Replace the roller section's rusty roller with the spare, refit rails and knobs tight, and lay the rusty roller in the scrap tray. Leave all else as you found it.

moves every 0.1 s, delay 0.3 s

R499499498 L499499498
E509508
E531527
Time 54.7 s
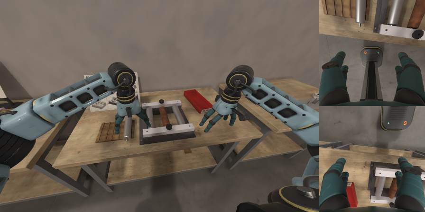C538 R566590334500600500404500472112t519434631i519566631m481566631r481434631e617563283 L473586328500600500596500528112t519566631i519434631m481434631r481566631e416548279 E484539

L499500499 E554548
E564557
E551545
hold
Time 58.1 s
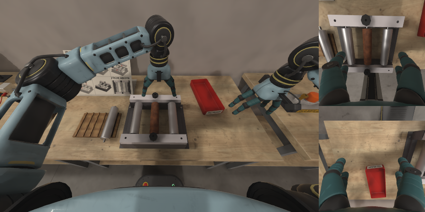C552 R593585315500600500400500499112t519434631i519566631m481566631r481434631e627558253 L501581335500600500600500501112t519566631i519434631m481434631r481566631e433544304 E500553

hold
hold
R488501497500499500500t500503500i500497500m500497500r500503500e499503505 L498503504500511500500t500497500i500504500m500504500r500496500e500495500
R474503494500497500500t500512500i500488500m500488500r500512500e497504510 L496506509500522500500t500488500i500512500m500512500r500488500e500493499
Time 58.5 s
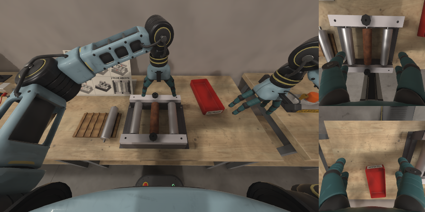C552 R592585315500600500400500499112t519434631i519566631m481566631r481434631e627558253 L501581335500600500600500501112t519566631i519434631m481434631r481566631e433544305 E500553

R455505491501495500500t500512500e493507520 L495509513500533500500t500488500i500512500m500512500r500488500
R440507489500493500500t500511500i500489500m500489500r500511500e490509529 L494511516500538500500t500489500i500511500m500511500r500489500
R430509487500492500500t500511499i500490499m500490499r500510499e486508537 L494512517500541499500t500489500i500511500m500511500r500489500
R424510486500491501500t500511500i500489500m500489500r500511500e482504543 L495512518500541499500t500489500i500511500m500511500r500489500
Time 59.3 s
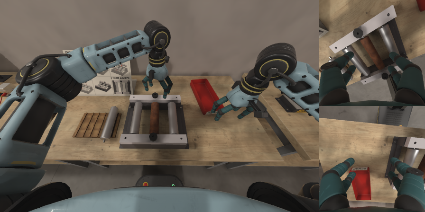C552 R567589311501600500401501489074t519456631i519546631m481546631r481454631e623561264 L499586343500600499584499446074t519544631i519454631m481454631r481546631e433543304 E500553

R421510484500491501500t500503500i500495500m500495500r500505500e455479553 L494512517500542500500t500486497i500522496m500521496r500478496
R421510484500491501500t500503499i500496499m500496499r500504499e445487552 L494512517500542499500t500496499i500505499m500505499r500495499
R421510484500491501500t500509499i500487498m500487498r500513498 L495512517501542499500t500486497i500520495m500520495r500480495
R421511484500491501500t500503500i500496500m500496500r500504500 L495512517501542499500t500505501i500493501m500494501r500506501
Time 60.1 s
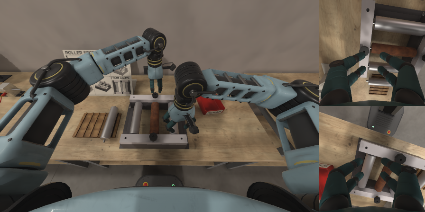C552 R517596301501600500405501469040t519472631i519528631m481528631r481472631e594555297 L496594354500600499506499400035t519527630i519475630m481476630r481524630e438547305 E500553

R469504493 L498507509500525500500
R483502496 L499504505500515500500
R492501498500499501500
R497500498
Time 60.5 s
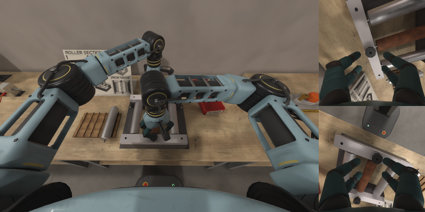C552 R498598297501600500408501461047t519468631i519532631m481532631r481468631e574555305 L495598360500600500465500406048t519532631i519468631m481468631r481532631e441548305 E500553

L500499499501501500500
hold
hold
hold
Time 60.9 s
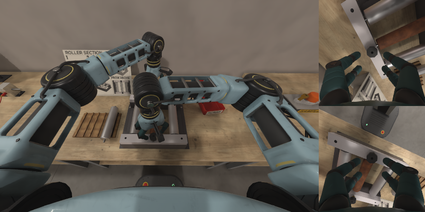C552 R495599297500600500408500460047t519468631i519532631m481532631r481468631e569556305 L495599361500600500456500410048t519532631i519468631m481468631r481532631e442548305 E500553

hold
hold
L500499497
R500499498
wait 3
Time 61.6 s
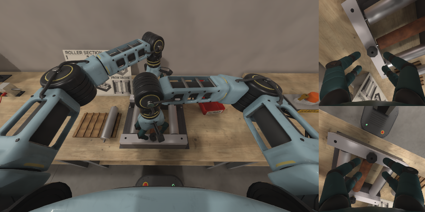C552 R495599297500600500408500460047t519468631i519532631m481532631r481468631e569556305 L495599361500600500456500410048t519532631i519468631m481468631r481532631e442548305 E500553

R501509498t500505500i500495500m500495500r500505500 L500509498t500495500i500505500m500505500r500495500
R501519497t500507499i500489498m500489498r500511498 L501519496
R501531497t500504500i500496500m500496500r500504500 L501530496t500497500
R501535498t500510498i500486497m500486497r500514497 L500535497t500489498i500517496m500517496r500483496
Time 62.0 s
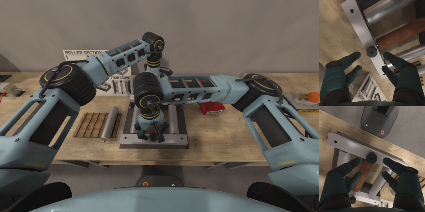C552 R495599296500600500408500460047t519468631i519532631m481532631r481468631e569555305 L495599361500600500456500410048t519532631i519468631m481468631r481532631e442548305 E500553

R500533498t500499501i500502501m500502501r500498501 L500533498t500496499i500507499m500507499r500493499
R500526498t500503501i500498501m500498501r500502501 L500527498t500489498i500515496m500515496r500485496
R500517498t500509501i500492502m500492502r500508502 L500517498t500493502i500505502m500505502r500495502
R500510499t500511500 L500509498t500491501i500506502m500503502r500494502
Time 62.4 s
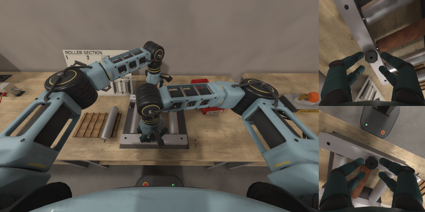C552 R495608296500600500408500460027t519477630i519521629m481521629r481479629e570559305 L495608360500600500456500410028t519523630i519479630m481479630r481521630e441552305 E500553

Rt500503499i500496499m500496499r500504499 Lt500501500i500503500m500504500r500497500
R500502499t500509495i500485492m500484492r500517492 L500505498t500501498i500506497m500508497r500495497
Rt500519489i500471482m500469481r500532481 Li500507496m500510496r500494496
Rt500525486i500464475m500461473r500539473 Lt500498499i500507497r500493497
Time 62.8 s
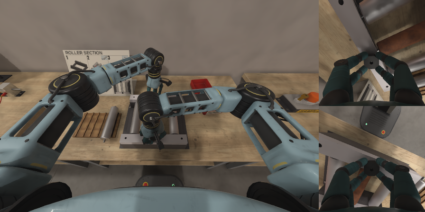C552 R495614296500600500408500460016t519484631i519516631m481517632r481482632e570562305 L495613360500600500456500410015t519515631i519484631m481482631r481516631e441555305 E500553

Rt500518491i500472483m500469481r500532481 Li500507497m500509497r500491497
Rt499512494i500477487m500474485r500527485 Lt500497499i500508497m500510497r500490497
Rm500474486 Lt500496499i500510497m500511496r500488496
Lt500496498i500511496m500513495r500487495
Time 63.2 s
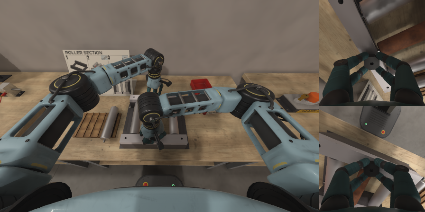C552 R495614296500600500408500460006t520489627i519512628m481515629r481484630e570563304 L495613360500600501456500410015t519516629i519485629m481484630r481516629e441555305 E500553

R500499499500487500500 L499502497499488500500t500495498i500512495m500514494r500486495
R500499499500465500500 L499502497499466500500t500495498i500513494m500515494r500485494
R500499499500443500500 L499502497499445500500t500494498i500514494m500516493r500484494
R500499499500430500500t499513494i500475486m500472484r500530484 L500501497500432500500i500515494m500518493r500483493
R500499499500425500500t499516492i500472482m500468481r500533480 L499501497500427500500t500493497i500517493m500519492r500482492
R500499499500423500500t498518490i500468478m500465477r500536476 L499501497500426500500t500492497i500518492m500520491r500481492
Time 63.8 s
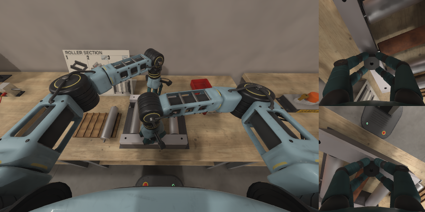C552 R495614296500600500414500449007t520489627i519512628m481515629r481484630e570562304 L495614360500600500467500406013t519515629i519486629m481484629r481515629e441555305 E500553

R500499499500423500500t498519489i500467476m500464475r500538474 L499501497500426500500i500519491m500521491r500480491
R499499499500422500500i500467477 L499501497500425500500t500491496i500520490m500522489r500479490
R499499498500423500500 L500501497500425500500t499490496i500521489m500523489r500478489
R499499498501422500500 L500501497500425500500i500522488m500524488r500477488
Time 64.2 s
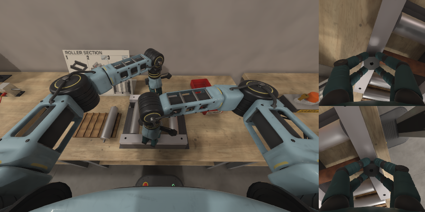C553 R495614296499600500487500401006t520489627i519511628m481514629r481484630e571559305 L495614360500600500550500414013t519515628i519486629m481484629r481515629e441556305 E500553

R499499498501423500500 L500501496500425499500t499489495i500523488r500476487
R498499498501422500500 L500501496500425500500t500488495i500524488m500526487r500475487
R498499497501422500500 L500501496500425500500t500487494i500525487m500527486r500474486
R498499497501422500500 L500501496500425500500i500526486m500528485r500473485
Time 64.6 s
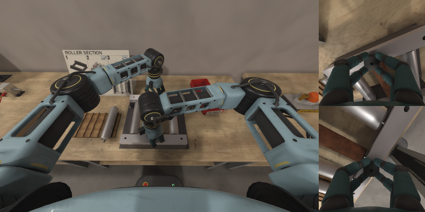C553 R495614296499600499558500418005t520489627i519511628m481514629r481484630e571558305 L495614360499600500595500468012t519514628i519486629m481485629r481515629e441556305 E500553

R499499497501423500500 L500501496501425500500t499486493i500527485m500528484r500472484
R499499496500423500500 L500501497501425500500i500527484m500529483r500471483
R499499496500422500500 L500501497500425500500t499485493i500528484m500530483r500470482
R499499496500422500500 L501501497500426500500t499484492i500529483m500530482r500468481
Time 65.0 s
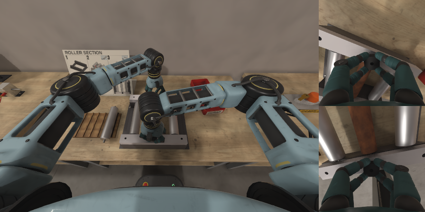C553 R495614296500600500600500491006t520489627i519511628m481514629r481484629e571556305 L495614360500600500588500548011t519514628i519487629m481485629r481515629e441556304 E500553

R499499496500422500500 L501501497500425501500t499483492i500529482m500531481r500468480
R500499496500422500500 L501501497500425501500i500530481m500532480r500467479
R500499496500422501500 L500501497500425501500t499482491i500531480m500533479r500466478
R500499496500422501500 L500501497500425500500i500532479m500534478r500465477
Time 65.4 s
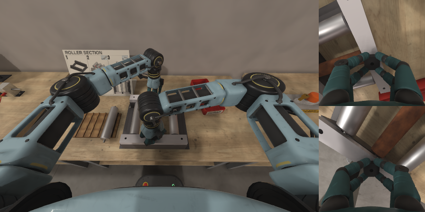C553 R495614296500600500572500569006t520490627i519511628m481514629r481484629e570554305 L495614360501600500524500597010t519514628i519487628m481486629r481515629e441557304 E500553

R501499496500423501500 L500501497500425500500t499481490i500532478m500535477r500465476
R501499496500423500500 L500501498500425500500t499480489i500533477m500536476r500464476
R501499497500423500500 L500501498499425501500
R501499497500422500500 L500500498499425501500
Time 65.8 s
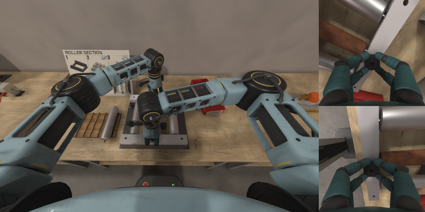C553 R495614296500600500495500600005t520490627i519511628m481514629r481485629e570553305 L495614360500600500445500584010t519514628i519488628m481486629r481515629e441557304 E500553

R501499497499432500500t499516492i500470481m500467479r500534479 L500500497499434501500t499483492i500530481m500532480r500467480
R501499498499448500500t499504498i500486492m500482491r500519491 L499501497500450500500t499494498i500515493m500517492r500482492
R501499498499468500500t499490503i500507501m500503500r500498500 L499501497500468500500t499508503i500494502m500496501r500503501
R501499498500483500500t499485504i500514503m500511502r500490502 Lt499512503i500486503m500488502r500511502
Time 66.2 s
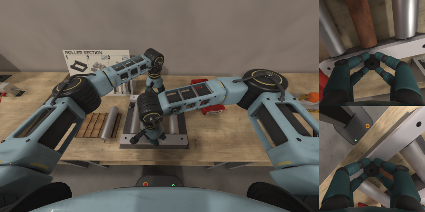C553 R495614296500600501421500561005t520490627i519511628m481514629r481484629e570552305 L495614360500600500401500517009t520513627i519488628m481486629r481515629e442558304 E500553

Rt499484504i500515503m500512502r500489502 Lt499513503i500485502m500488502r500512502
Rt499489502i500513502m500512501r500489501 Lt500508502i500487502m500489502r500512502
Rt499497500i500505500m500505500r500496500 Lt500502501i500496501m500496501r500505501
Rt500501500i500501500m500501500 Lt500499500r500501500
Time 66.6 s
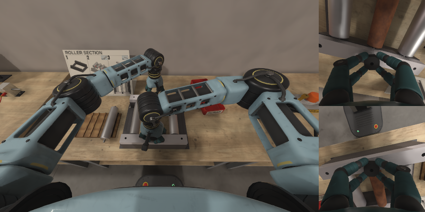C553 R495614296500600500402500519019t519482630i519517629m481518630r481481630e570551305 L495614360500600501404500472021t519520630i519483630m481481630r481518630e441559305 E500553

R500500499500505500500i500498500m500498500r500502500 L500499499500504500500i500502500m500501500r500498500
R500500499500525500500 L500499499500525500500
R500500499500549500500i500499500r500501500 L500499499500549500500m500501500
R500499499500568500500 L500499499500567500500
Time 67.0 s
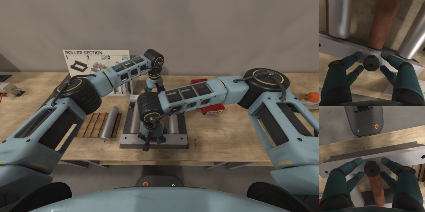C552 R495614296500600500401500517039t519473631i519527631m481528631r481473631e570551306 L495614360500600500404500471038t519527632i519472632m481473631r481528632e441559305 E500553

R500499499500577500500 L500499499500576500500
R500500499500580500500 L500499499500579500500
R500500499500580500500 L500499499500581500500
R500500499500581500500e502500500 L500499498500581500500
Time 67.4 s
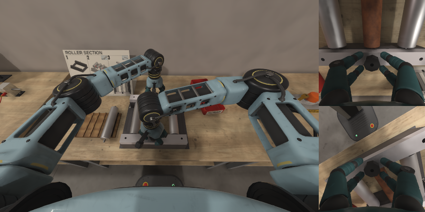C552 R495614296500600500417500555036t519474631i519526631m481526631r481474631e570552306 L495614360500600500401500511036t519526631i519474632m481473631r481526631e441558305 E500553

R500499499500581500500 L500500498500581500500
R500499499500581500500 L500500498500581500500
R500500499500581500500 L500500499500581500500
R500500499500581500500 L500499499500581500500
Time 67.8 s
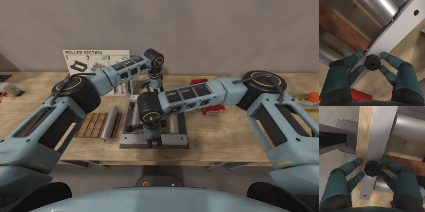C552 R495614296500600500490500600036t519474631i519526631m481526631r481474631e570553305 L495614360500600500446500584036t519526631i519474631m481474631r481526631e441557305 E500553

R501500499501580500500 L500499499500580500500
R500500499501580500500 L500499499500580500500
R500500498500580500500 L499499499500581499500
R500500498500581500500 L499499499500581499500
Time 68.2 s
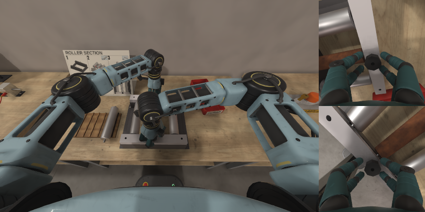C552 R495614296500600499572500569036t519474631i519526631m481526631r481474631e570554305 L495614360500600500532500595036t519526631i519474631m481474631r481526631e442557305 E500553

R500499499500581500500 L499499499500581499500
R500499499500581499500 L500499498500581500500
R500499499500581500500 L500499498500581500500
R500500499500581500500 L500500498500581500500
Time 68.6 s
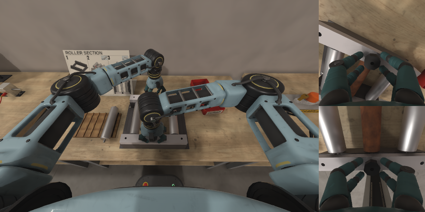C552 R495614296500600500599500488036t519474631i519526631m481526631r481474631e571555305 L495614360500600500594500534036t519526631i519474631m481474631r481526631e442556305 E500553

R500500499500581500500 L500500499500580499500
R500500499500581500500 L500500499500580499500
R500500499500581500500 L500499499500581499500
R500500499500581500500 L500499499500581500500
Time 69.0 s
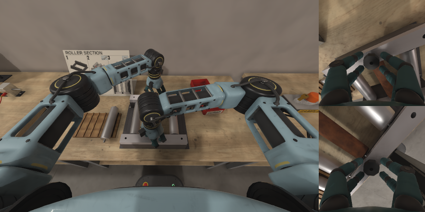C552 R495614296500600500552500414036t519474631i519526631m481526631r481474631e571557305 L495614360500600500585500448036t519526631i519474631m481474631r481526631e442555305 E500553

R500500499500577500500t500507500i500494500m500494500r500506500 L500499499500578500500t500493500i500507500m500507500r500493500
R500500499499560500500t500513500i500488500m500488500r500512500 L500499499500560500500t500487500i500513500m500513500r500487500
R500500499499539500500t500513499i500488500m500488500r500512500 L500499499500540500500t500488500i500513500m500513500r500488500
R500499499500522500500t500506499i500495500m500495500r500505500 L500499498500522500500t500496498i500506498m500506498r500494498
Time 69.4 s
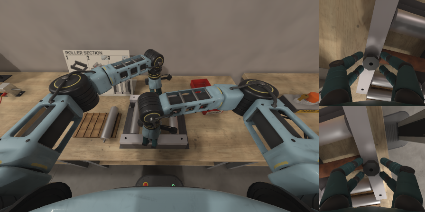C552 R495614296500600500465500406036t519474631i519526631m481526631r481474631e571560305 L495614360500600500512500401036t519526631i519474631m481474631r481526631e441555305 E500553

R500499498500509500500t500500499i500498500m500501500r500498500 L500499498500508500500t500496497i500509496m500509496r500491496
R500500498500482500500t499506498i500493497m500492497r500508497 L500499498500482500500t500494496i500513494m500513494r500487494
R500500498500454500500t499511496i500485494m500484494r500516494 L500499498500454500500t500493497i500514494m500514494r500486494
R500499498500433500500t500515494i500481491m500479491r500522490 L500498498500433500500t500495498i500511495m500512495r500489495
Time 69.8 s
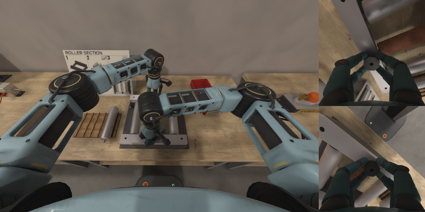C553 R495614296500600500421500439017t519484632i519517631m481518632r481482632e570562304 L495614360500600500457500410017t519516631i519483632m481482632r481517631e441555305 E500553

R499499498500424500500r500521491 L500498497500424500500t500494498i500512495m500513495r500487495
R499498498500421500500m500481492r500520492 L500498497500420500500t500493497i500514494m500515494r500486494
R499498498500419500500 L499498497501419500500t500491497i500516493m500517493r500484493
R499498498501419500500 L499498497501419500500
